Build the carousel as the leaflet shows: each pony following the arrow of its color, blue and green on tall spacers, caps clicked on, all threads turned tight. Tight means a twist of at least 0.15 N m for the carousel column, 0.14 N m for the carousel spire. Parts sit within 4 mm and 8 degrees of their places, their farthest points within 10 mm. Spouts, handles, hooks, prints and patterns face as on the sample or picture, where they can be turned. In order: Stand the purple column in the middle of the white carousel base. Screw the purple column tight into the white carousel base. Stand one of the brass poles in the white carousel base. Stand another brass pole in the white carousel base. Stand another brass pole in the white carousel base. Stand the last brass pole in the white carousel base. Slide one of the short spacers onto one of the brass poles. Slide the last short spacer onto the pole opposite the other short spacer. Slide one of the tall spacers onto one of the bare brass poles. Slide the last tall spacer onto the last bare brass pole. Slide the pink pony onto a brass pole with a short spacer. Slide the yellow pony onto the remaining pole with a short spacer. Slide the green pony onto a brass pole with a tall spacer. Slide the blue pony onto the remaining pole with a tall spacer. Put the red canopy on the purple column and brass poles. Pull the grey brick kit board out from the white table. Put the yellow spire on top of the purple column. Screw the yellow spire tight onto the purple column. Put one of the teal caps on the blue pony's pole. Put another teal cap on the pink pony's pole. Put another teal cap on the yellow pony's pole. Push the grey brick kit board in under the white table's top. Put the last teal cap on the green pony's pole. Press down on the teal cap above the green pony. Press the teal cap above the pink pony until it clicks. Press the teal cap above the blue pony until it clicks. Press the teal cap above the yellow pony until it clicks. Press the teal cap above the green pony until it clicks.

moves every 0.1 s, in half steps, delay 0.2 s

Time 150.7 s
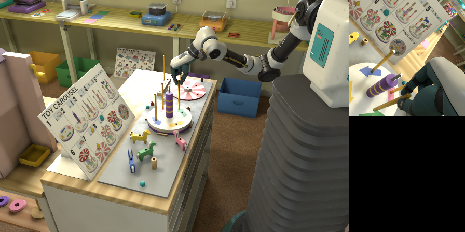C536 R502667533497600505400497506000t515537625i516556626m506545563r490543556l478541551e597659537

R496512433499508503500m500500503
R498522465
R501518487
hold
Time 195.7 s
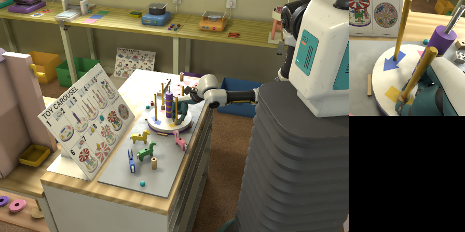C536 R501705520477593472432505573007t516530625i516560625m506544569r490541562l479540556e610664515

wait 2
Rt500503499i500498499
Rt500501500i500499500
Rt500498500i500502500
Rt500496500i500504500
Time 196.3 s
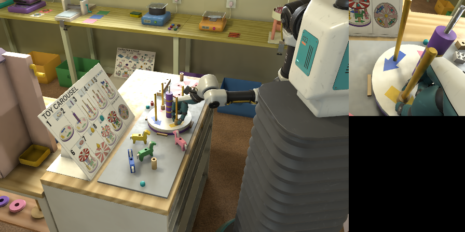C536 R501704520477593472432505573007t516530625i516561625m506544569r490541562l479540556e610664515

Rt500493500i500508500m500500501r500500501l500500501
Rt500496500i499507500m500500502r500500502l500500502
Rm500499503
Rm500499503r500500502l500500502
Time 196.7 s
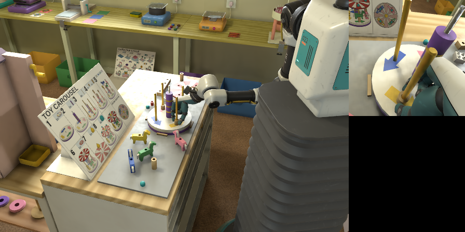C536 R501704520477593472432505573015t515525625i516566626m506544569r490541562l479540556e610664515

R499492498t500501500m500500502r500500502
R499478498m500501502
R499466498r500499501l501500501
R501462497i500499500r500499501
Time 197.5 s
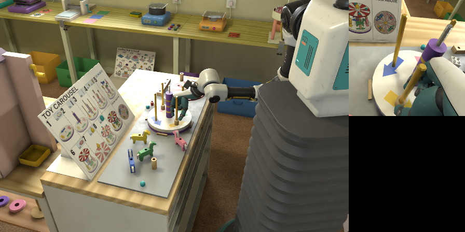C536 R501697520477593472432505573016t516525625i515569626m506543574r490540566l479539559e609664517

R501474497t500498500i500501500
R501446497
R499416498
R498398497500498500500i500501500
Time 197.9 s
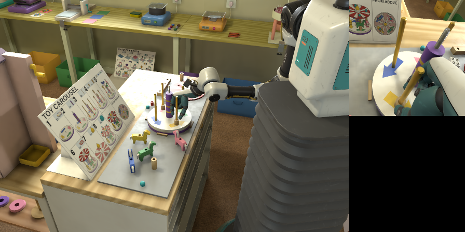C536 R501694520477593472432505573017t515524625i515569626m506543574r490540566l479539559e608663518

R495388489500494500500
R492396481500486500500
R487430466500476500500
R480466453500466500500
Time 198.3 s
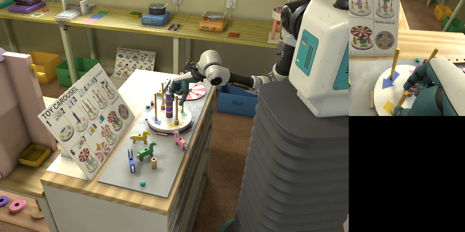C536 R500673519477593471430505571019t515523625i515570626m506544574r490540566l479539559e600662524

R479490444498460501500
R478496442498458501500
R479498444499460503500
R478498445499460503500
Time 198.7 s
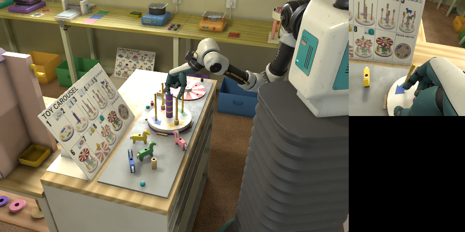C536 R497667509485593466414504551019t515523625i515570626m506544574r490540566l479539559e593663521

R478498445499460503500
R479496444498462501500
R479498444498460501500
R479498444501460502500
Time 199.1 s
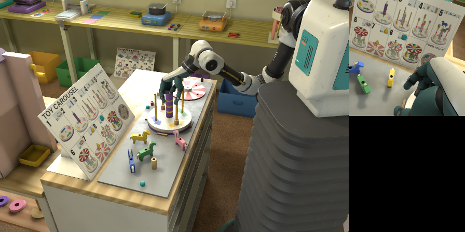C536 R493667498494593463403503524019t515523625i515570626m506544574r490540566l479539559e587664514

R480498446501460502500
R479496444498462501500
R479496444498460501500
R479496444499460503500
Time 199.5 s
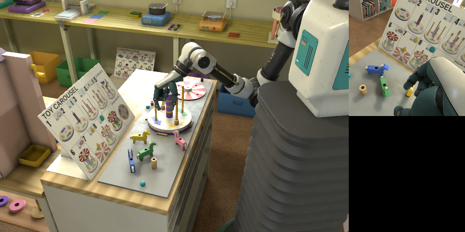C536 R489667487504593463400503495019t515523625i515570626m506544574r490540566l479539559e578663507

R481496443499460503500
R481500443499462503500
R481514443499460503500
R482534445498460501500
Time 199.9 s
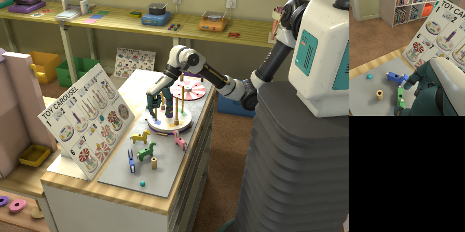C536 R484667475514593465406501467019t515523625i515570626m506544574r490540566l479539559e569661500

R483564449500464500500
R485590452501468502500
R488600460499472503500
R490594468499478503500
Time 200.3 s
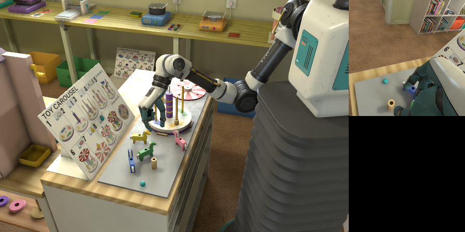C536 R481677465523592469418501443019t515523625i515570626m506544574r490540566l479539559e563658492

R497574481501488502500
R501554490501494502500
R501526497
hold
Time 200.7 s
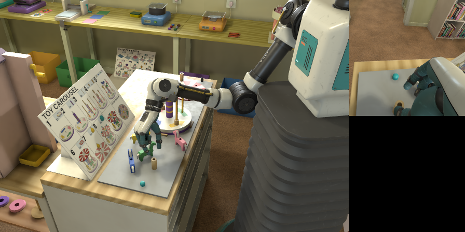C536 R479696459526593473427500432019t515523625i515570626m506544574r490540566l479539559e561657490

R502498499
hold
hold
hold
hold
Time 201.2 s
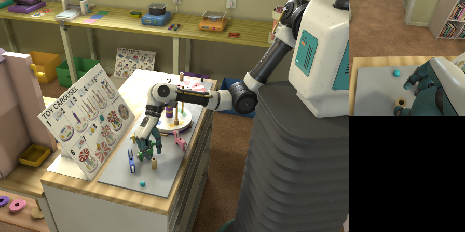C536 R479698459526593473427500431019t515523625i515570626m506544574r490540566l479539559e562657490

R504494499
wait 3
R502516499
R502536499
R502544499
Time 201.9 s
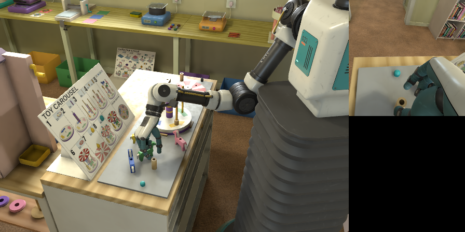C536 R479698459525593473427500431019t515523625i515570626m506544574r490540566l479539559e562657490

R502538499
R502522499
hold
hold
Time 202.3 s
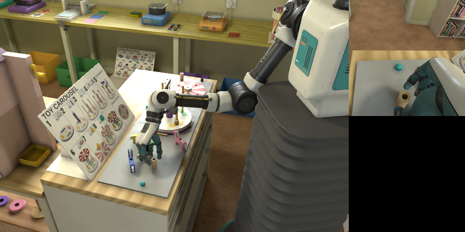C536 R479707459526593473427500431019t515523625i515570626m506544574r490540566l479539559e562657490

hold
Rt500506500i500494500
hold
Rt500506500i500494500
Rt499505500i500494500
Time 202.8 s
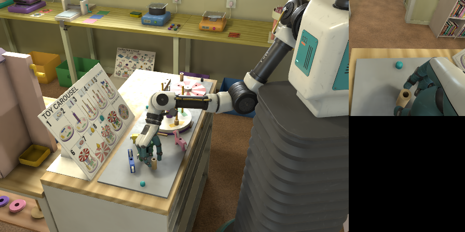C536 R479707459526593473427500431015t515526625i515568626m506544574r490540566l479539559e562657490

Rt499505500i500494500
Rt500505500i501494500
Rt501504499i501496499
Rt501504498i501496498m500500498r500500498l500500498
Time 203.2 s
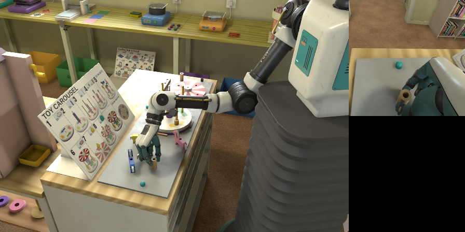C536 R479707459526593473427500431007t515531625i515562626m506544574r490540566l479539559e562657490

Ri500496498m500500497r500500497
Rm500500497l500500497
Rm500500497r500501498
hold
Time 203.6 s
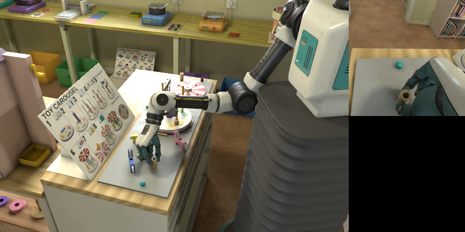C536 R479707459526593473427500431007t515531624i516562625m506544572r490540564l479539558e562657490

hold
R500476500
R499452506
R497432528500498500500
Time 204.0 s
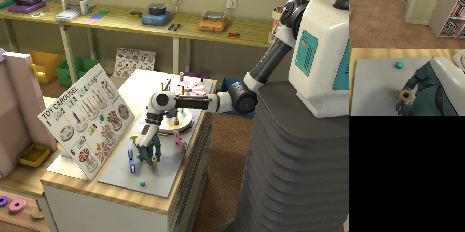C536 R479706459526593473427500431007t515531624i515562625m507544570r491541562l479539556e562657490

R497426553
R492422570500496500500
R490422574500494500500
R489420577499494498500
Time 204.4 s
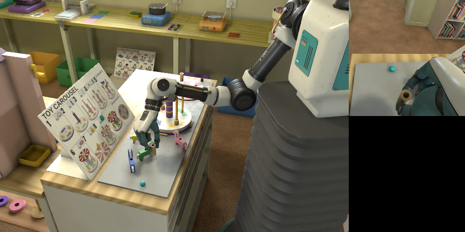C536 R478692469526593473428500430007t515531624i515562625m507544570r491541562l479539556e560657498

R491422576499494498500
R493424579500494500500
R497428582500494500500
R500434589500492500500
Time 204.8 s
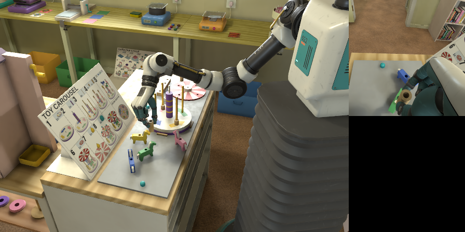C536 R475676486527593474431500427007t515531624i515562625m507544570r491541562l479539556e554651514

R502444593500492500500
R506454599500492500500
R511462599500492500500
R511464596501492502500
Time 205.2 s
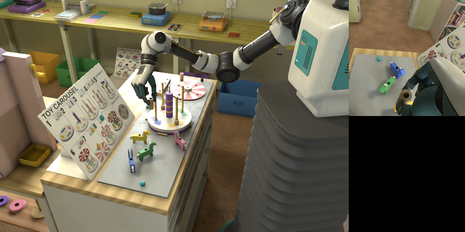C536 R475665506528593476435500424007t515531624i515562625m507544570r491541562l479539556e552642531

R512472586501492502500
R511492563
R507512536500496500500
R503514512
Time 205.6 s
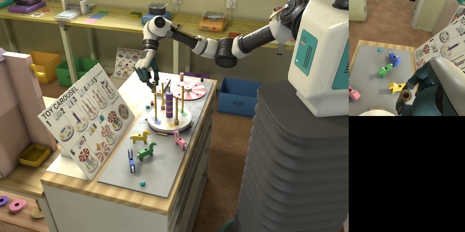C536 R477660524529593477439499421007t515531624i515562625m507544570r491541562l479539556e553634543

hold
hold
hold
R504508499
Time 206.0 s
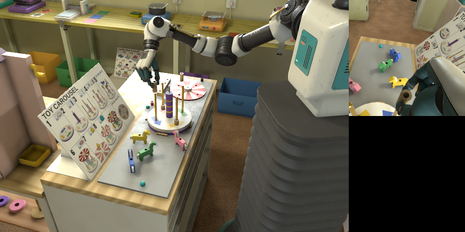C536 R477662526529593478440499420007t515531624i515562625m507544570r491541562l479539556e552634543

R506518501
R504522499498502501500
R502516499
R502508499500500500500
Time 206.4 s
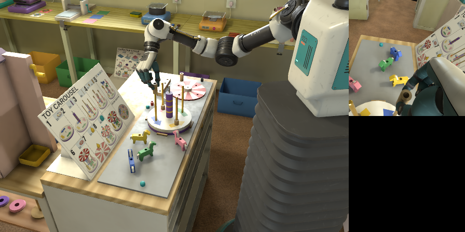C536 R478666526529593477440499420007t515531624i515562625m507544570r491541562l479539556e553635543

R503502498
hold
hold
R501514497
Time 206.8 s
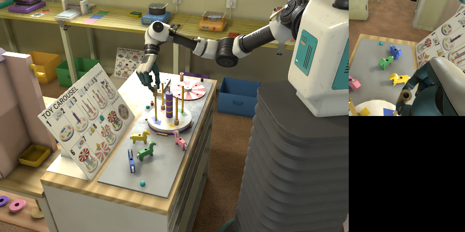C536 R478667526529593477440499420007t515531624i515562625m507544570r491541562l479539556e553635542

R501534497
R501554497
R503566498
R503574498
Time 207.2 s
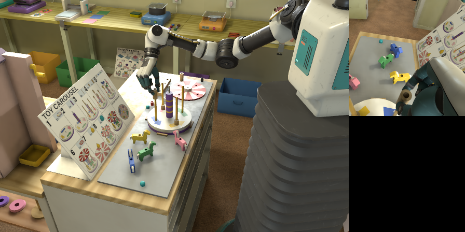C536 R478674526529593477440499420007t515531624i515562625m507544570r491541562l479539556e553637540

R503576498
R502572499
R503568498501500502500
R503556498
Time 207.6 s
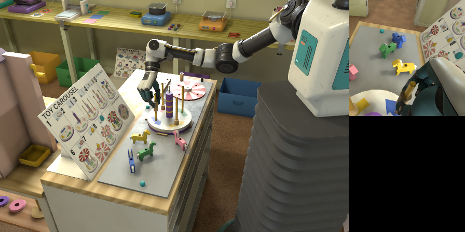C536 R478690526529593477440499420007t515531624i515562625m507544570r491541562l479539556e552640535

R502538499
R501518497
hold
hold
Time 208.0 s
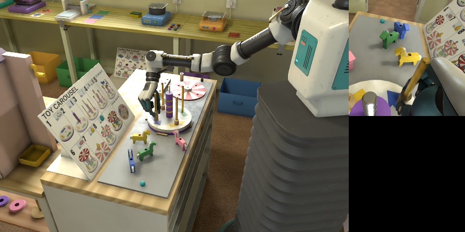C536 R478700526529593477440499420007t515531624i515562625m507544570r491541562l479539556e549640531

hold
hold
hold
R503496501
R504496502497500499500
